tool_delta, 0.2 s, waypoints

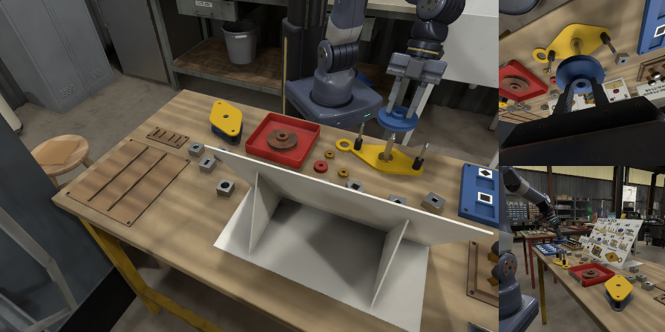R 330 443 611, -23 91 -35, 84 0 -55, 35. Camera 607, -4 70 71, 100 6 0

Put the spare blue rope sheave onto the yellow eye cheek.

R508505511500500500465
